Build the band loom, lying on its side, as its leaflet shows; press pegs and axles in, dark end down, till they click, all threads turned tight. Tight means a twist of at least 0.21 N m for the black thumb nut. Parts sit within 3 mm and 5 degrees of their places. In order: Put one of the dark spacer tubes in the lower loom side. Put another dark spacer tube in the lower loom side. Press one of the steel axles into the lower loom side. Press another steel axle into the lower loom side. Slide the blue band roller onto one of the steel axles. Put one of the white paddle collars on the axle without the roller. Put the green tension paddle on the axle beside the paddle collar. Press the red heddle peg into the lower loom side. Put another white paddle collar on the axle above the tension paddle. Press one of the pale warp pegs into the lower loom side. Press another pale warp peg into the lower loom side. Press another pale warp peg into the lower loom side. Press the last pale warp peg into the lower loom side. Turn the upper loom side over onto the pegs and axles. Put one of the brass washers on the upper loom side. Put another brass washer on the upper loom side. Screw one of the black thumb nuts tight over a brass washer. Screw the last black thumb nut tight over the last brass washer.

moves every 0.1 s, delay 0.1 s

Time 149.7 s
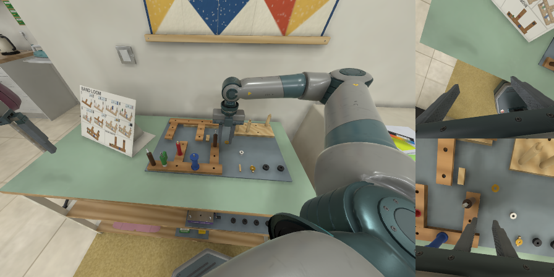C544 R526625370499600500600501493038e608549350 L357588318500600500589500546128e343533235 E472543

R564526502
R552527502
R534528501
R518526500
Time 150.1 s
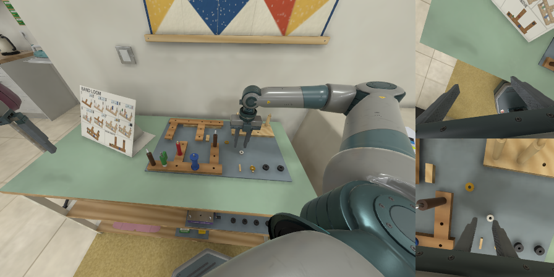C544 R543633371499600500600501492038e621554340 L357588318500600500589500546128e343533235 E472543

R507521500e501503498
R503514499e498499501
Re499498501
hold
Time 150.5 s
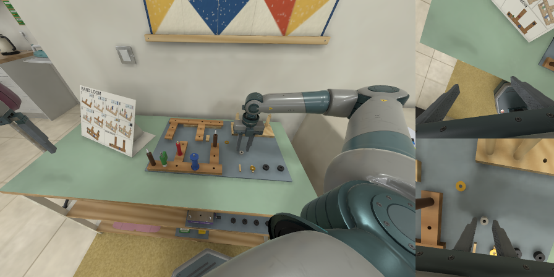C544 R545638371500600500600500492038e622554339 L357588318500600500589500546128e343533235 E472543

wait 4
R499501499
hold
hold
hold
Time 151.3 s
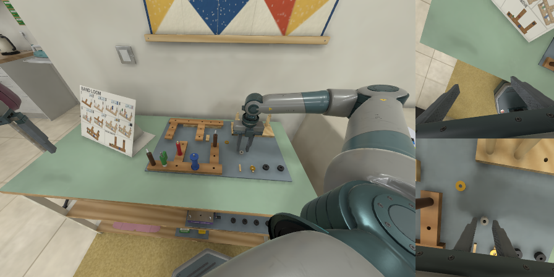C544 R545638371500600500600500492038e622554339 L357588318500600500589500546128e343533235 E472543

R500500499
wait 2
R500506499
R500511499
R500517498
R500518498
R500514498
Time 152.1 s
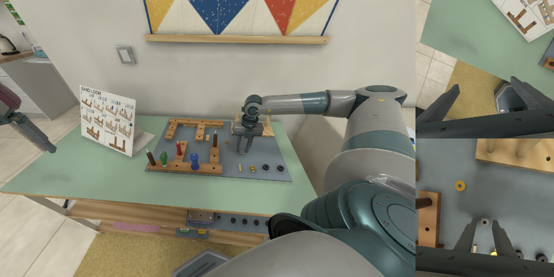C544 R545642371500600500600500492038e621555340 L357588318500600500589500546128e343533235 E472543

R501509499
hold
hold
hold
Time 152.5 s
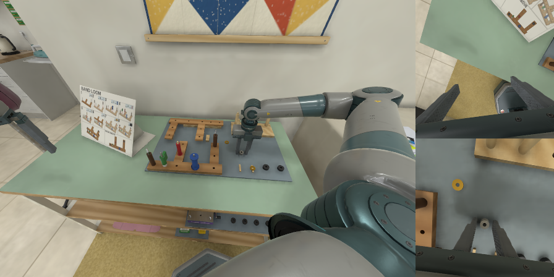C544 R545644371500600500600500492038e621556340 L357588318500600500589500546128e343533235 E472543

R500501499500501500462
hold
hold
hold
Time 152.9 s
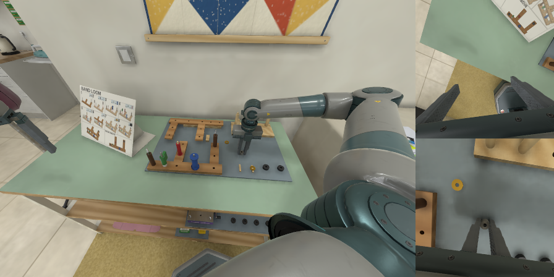C544 R545645371500600500600500492021e621556340 L357588318500600500589500546128e343533235 E472543

R500499499
R498491499
R494482498
R479475495
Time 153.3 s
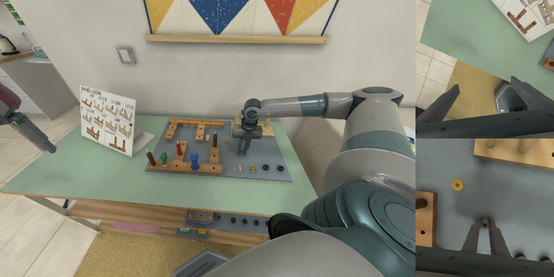C544 R545643371500600500600500492021e621556340 L357588318500600500589500546128e343533235 E472543

R462473491
R446473488e461487530
R437475485e450485535
R433477484e446483535
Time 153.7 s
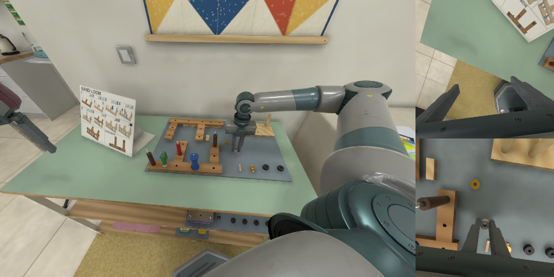C544 R531634368500600500600500492021e612552348 L357588318500600500589500546128e343533235 E472543

R432477483
R431478483
R431477484
R430478483
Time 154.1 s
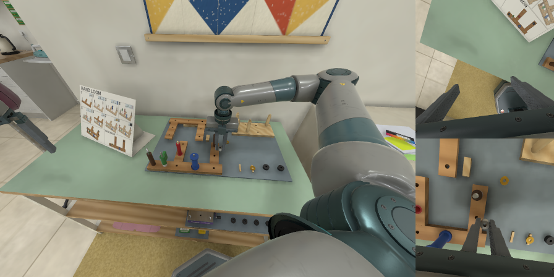C544 R509627363500600500600500492021e593547358 L357587318500600500589500546128e343533235 E472543

R431478483e432483521
R431478483
R431478483
R431478484
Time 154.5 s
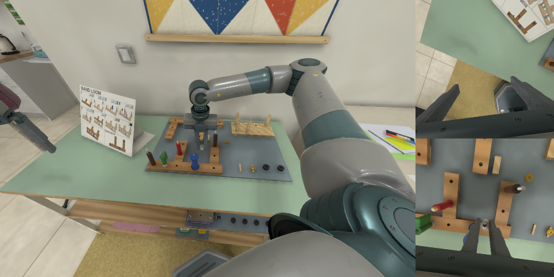C544 R490620359500600500600500492021e577543363 L357587318500600500589500546128e343533235 E472543

R431478484
R431478483e430484502
R432478483e430483498
R434479484
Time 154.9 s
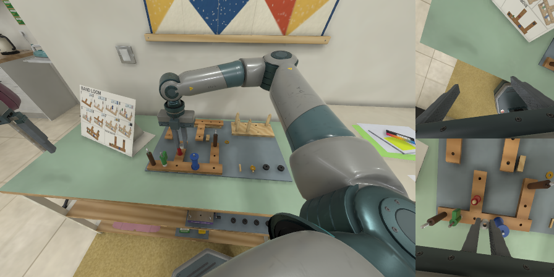C544 R468613355500600500600499491021e555539366 L357587318500600500589500546128e343533235 E472543

R440482485
R454493489
R469505492
R484512496
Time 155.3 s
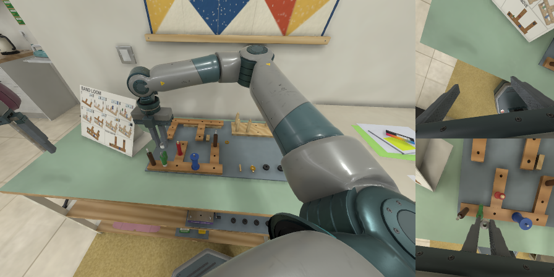C544 R451609351501600500600499492021e535535365 L357588318500600500589500546128e343533235 E472543

R494512498
R499508499
hold
hold
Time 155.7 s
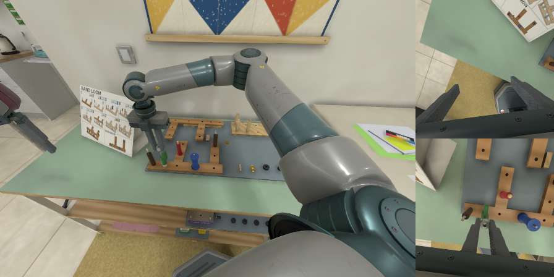C544 R448612350500600500600500492021e531537364 L357588318500600500589500546128e343533235 E472543

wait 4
R502501500
hold
hold
R501506499
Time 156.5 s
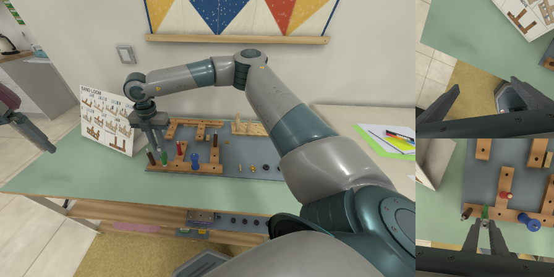C544 R448612350500600500600500492021e531538364 L357588318500600500589500546128e343533235 E472543

R501511499
R501514499
R501513500
R501512500
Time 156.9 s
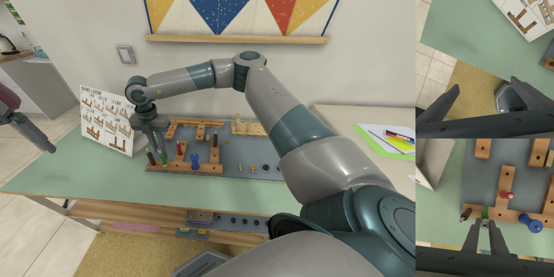C544 R448616350500600500600500492021e531540365 L357588318500600500589500546128e343533235 E472543

R501513499
R501516499
R501519499
R501518500
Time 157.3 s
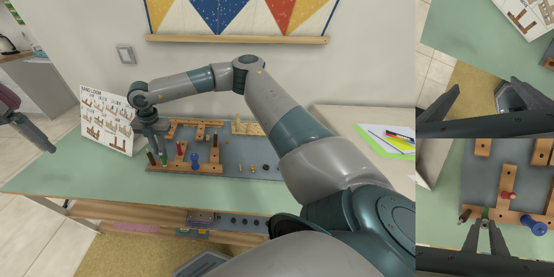C544 R448620350500600500600500492021e531542365 L357588318500600500589500546128e343533235 E472543

R501515500
hold
R501505499
hold
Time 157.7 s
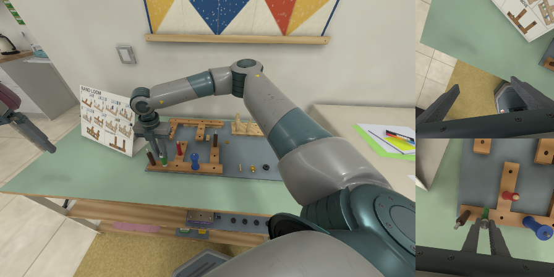C544 R448624350500600500600500492021e531544365 L357588318500600500589500546128e343533235 E472543

hold
hold
R501501499500499500514
hold
hold
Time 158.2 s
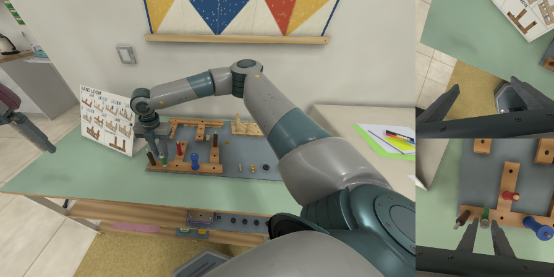C544 R448624350500600500600500492035e531545365 L357588318500600500589500546128e343533235 E472543

hold
R501495500
R501487500
R504472502
R510458505e511473498
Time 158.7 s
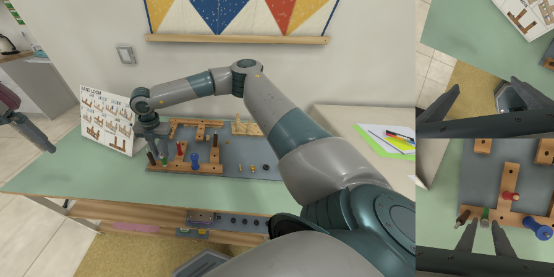C544 R448623350500600500600500492035e531544365 L357588318500600500589500546128e343533235 E472543

R521452512
R534455521
R547467530
R556482536
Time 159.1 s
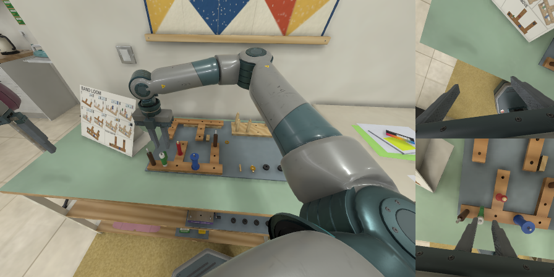C544 R454608354500600500600500493035e541535365 L357587318500600500589500546128e343533235 E472543

R561493539
R562500539e562502499
R562502539
R562503540
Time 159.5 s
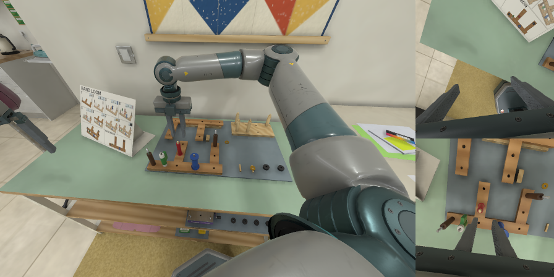C544 R470605365499600500600501493035e555535365 L357587318500600500589500546128e343533235 E472543

R563503540
R563503540
R563503540
R563503540e547508488
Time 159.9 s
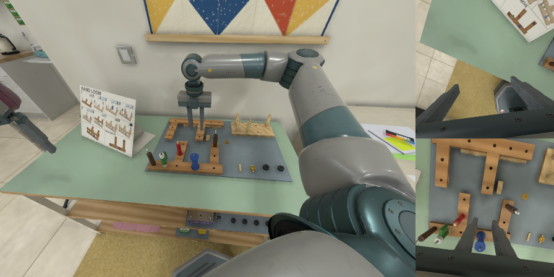C544 R489606377499600499600500493035e573538363 L357588318500600500589500546128e343533235 E472543

R562504540e543505487
R563504540
R562503540
R563503540
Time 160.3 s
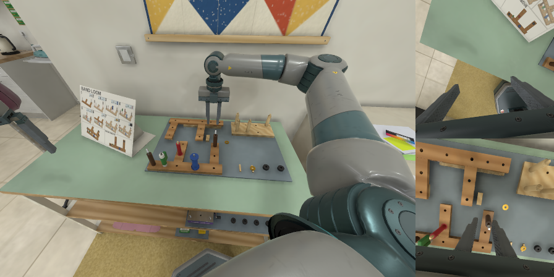C544 R509607390499600499600501493035e588540359 L357588318500600500589500546128e343533235 E472543

R562503540
R562503540
R561504538
R558505536e519504490
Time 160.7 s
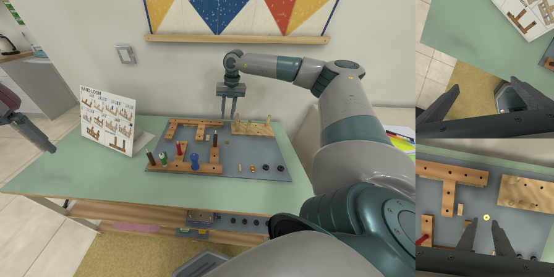C544 R530608404499600499600501493035e600544354 L357588318500600500589500546128e343533235 E472543

R547510529e513503493
R531518519
R516521510
R507520503
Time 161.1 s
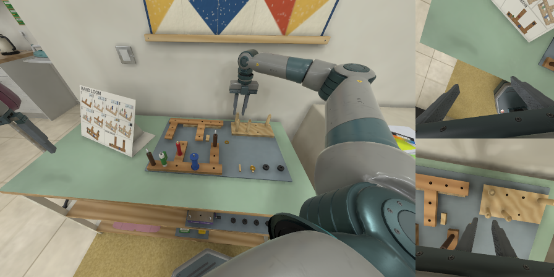C544 R543610413499600499600501492035e603544352 L357587318500600500589500546128e343533235 E472543

R503513501
hold
R500503499
hold
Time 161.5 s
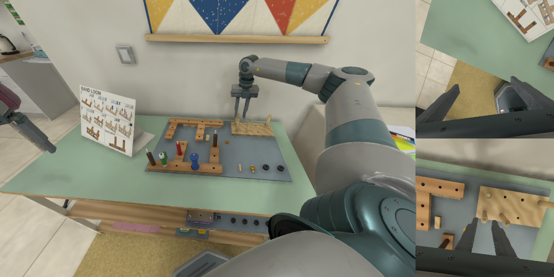C544 R545615414500600500600500493035e604546352 L357587318500600500589500546128e343533235 E472543

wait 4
R499500498
hold
hold
hold
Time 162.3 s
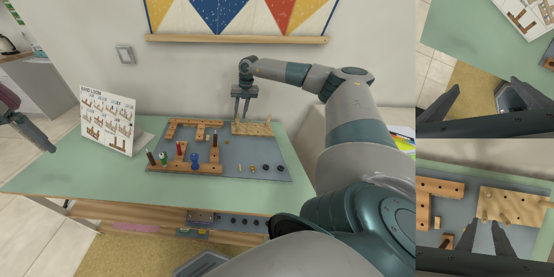C544 R545615414500600500600500492035e604546352 L357587318500600500589500546128e343533235 E472543

R500508499
R500517499
R500531499
R500539499
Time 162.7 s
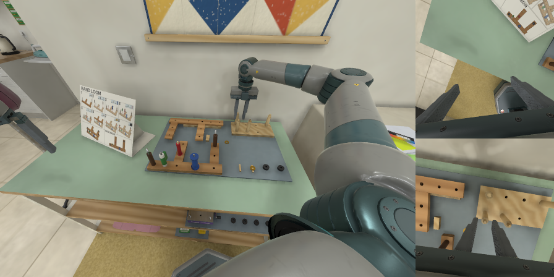C544 R545619414500600500600500492035e604548353 L357587318500600500589500546128e343533235 E472543

R500540499
R500534499
R500523499
R500513499
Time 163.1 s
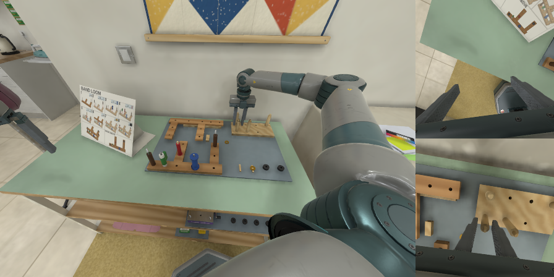C544 R545629413500600499600500492035e603552353 L357587318500600500589500546128e343533235 E472543

hold
hold
hold
R500501499500501500465
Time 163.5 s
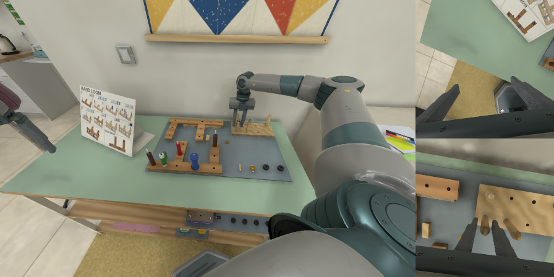C544 R545632413500600500600500492035e603553353 L357587318500600500589500546128e343533235 E472543

hold
hold
hold
R500495499
R500487499
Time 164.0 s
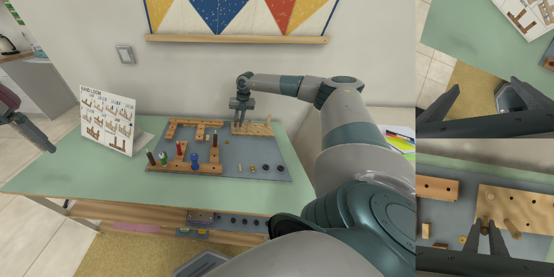C544 R545632414500600500600500492019e603553353 L357587318500600500589500546128e343533235 E472543

R496473498
R490458495e496481501
R475456490
R459466484
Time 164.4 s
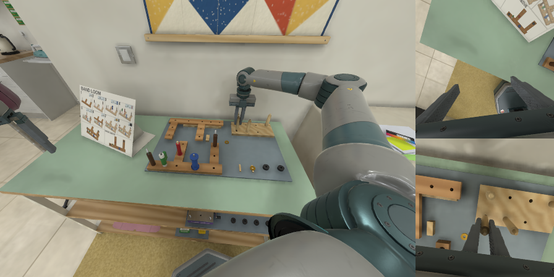C544 R544625413500600500600500492019e603551353 L357587318500600500589500546128e343533235 E472543

R444481479
R435492476
R432498475
R431501474e457494517
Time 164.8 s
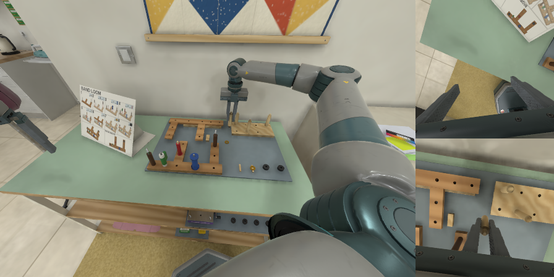C544 R526616407500600500600500492019e593546358 L357587318500600500589500546128e343533235 E472543

R431502473
R430502473
R430502473
R430502474
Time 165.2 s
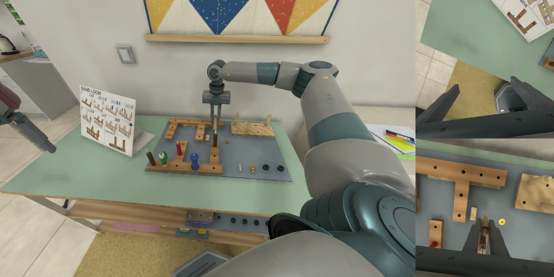C544 R505617400500600500600500492019e578544363 L357587318500600500589500546128e343533235 E472543

R431502474
R431502474e442497509
R432502474e443495506
R435502475
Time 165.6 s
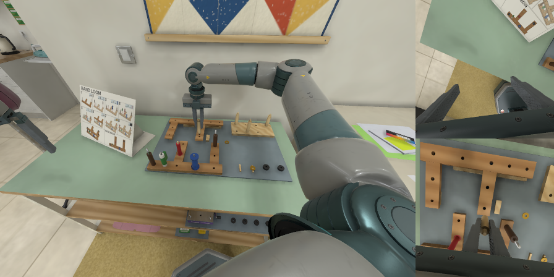C544 R483617392501600499600499492019e561544366 L357587318500600500589500546128e343533235 E472543

R446506479
R462513485
R479517491
R491516496
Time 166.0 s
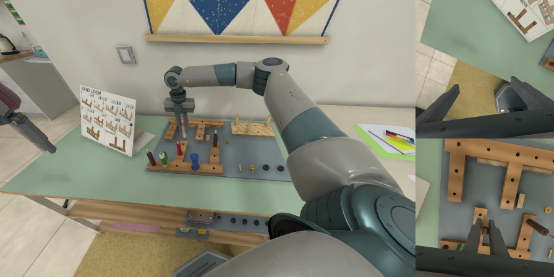C544 R468619386501600500600499492019e550544367 L357588318500600500589500546128e343533235 E472543

R497512498
hold
hold
hold
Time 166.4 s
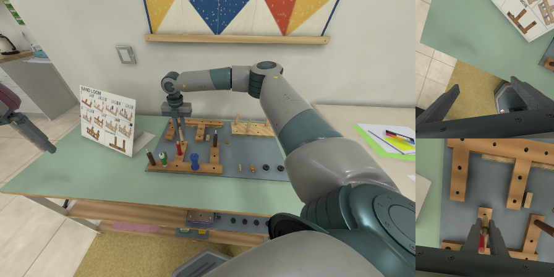C544 R465623385500600500600500492019e547547367 L357588318500600500589500546128e343533235 E472543

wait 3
R502501500
hold
hold
R502506499
R501510499
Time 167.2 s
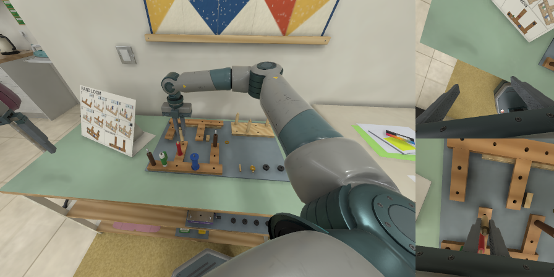C544 R465624386500600500600500492019e548547367 L357588318500600500589500546128e343533235 E472543

R501513499
R501513499
R501513499
R501513499
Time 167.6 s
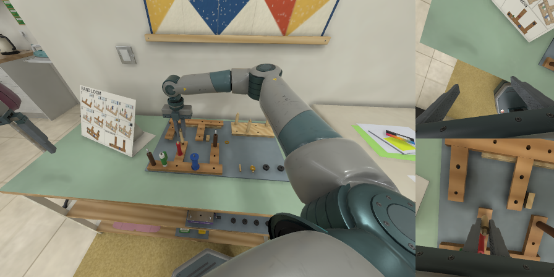C544 R465627386500600499600500492019e547549367 L357588318500600500589500546128e343533235 E472543

R501514499
R501515499501500500500
R501517499
R501517500
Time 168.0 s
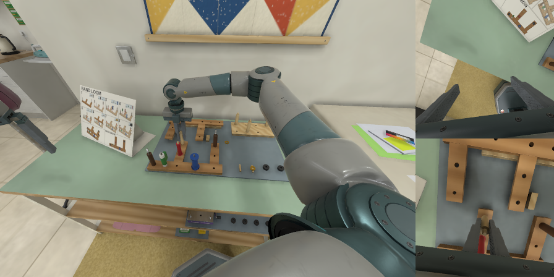C544 R465630386500600500600500492019e547551368 L357588318500600500589500546128e343533235 E472543

R501516500
R501512500
R501506500
R501502500
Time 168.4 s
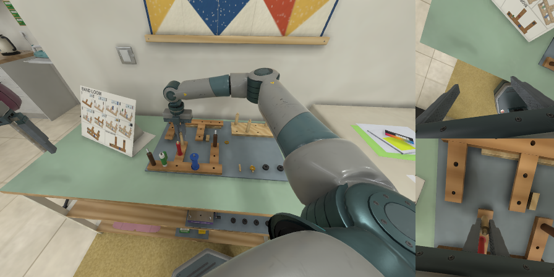C544 R465632386500600500600500492019e547552368 L357588318500600500589500546128e343533236 E472543

R502501500
hold
hold
R501500499
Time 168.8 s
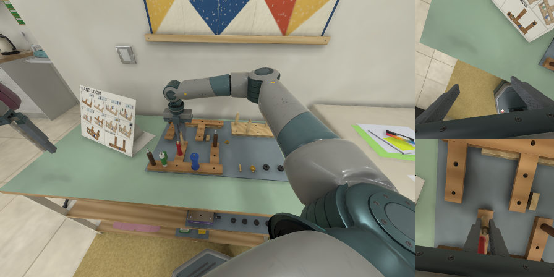C544 R465631386500600500600500492019e547551367 L357588318500600500589500546128e343533235 E472543

hold
hold
R501501499500500500514
hold
hold
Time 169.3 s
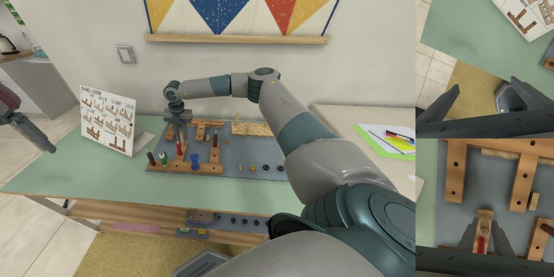C544 R465631385500600500600500492033e547551367 L357588318500600500589500546128e343533235 E472543

hold
R501495500
R501487500
R501472500
R501456499
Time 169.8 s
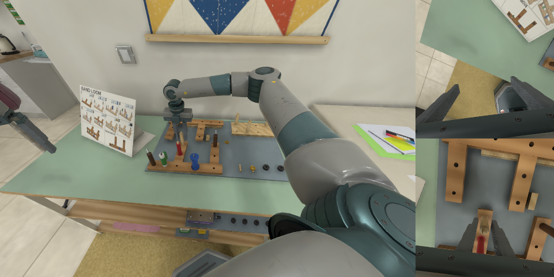C544 R465628385500600500600500492033e548550367 L357588318500600500589500546128e343533235 E472543

R505444502
R514438507e512465496
R527445514500500500503
R541457522
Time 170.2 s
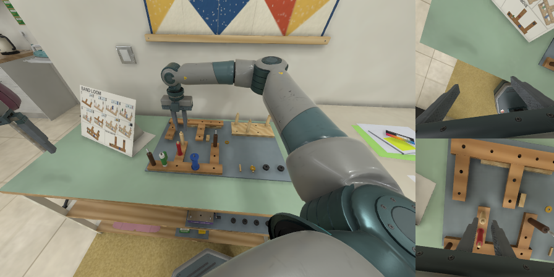C544 R467613387500600500600500492034e550543367 L357588318500600500589500546128e343533235 E472543

R552474528
R559488532
R562497534
R564502535
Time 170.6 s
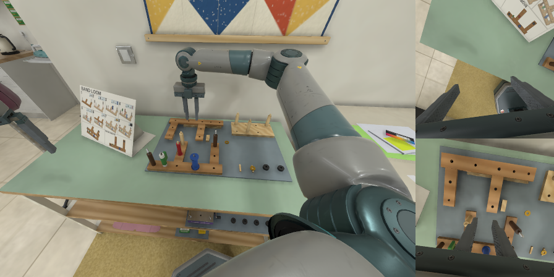C544 R483604395499600500600501492036e561538365 L357588318500600500589500546128e343533235 E472543

R564504535
R564505535e539505492
R564505535e535504492
R564505535e532505492
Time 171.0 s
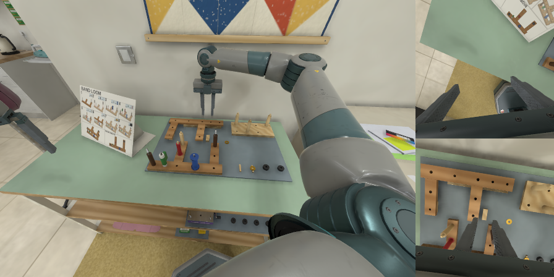C544 R502605406499600500600501492036e574540363 L357588318500600500589500546128e343533235 E472543

R564505534e529504492
R564506534
R564505535
R564505535
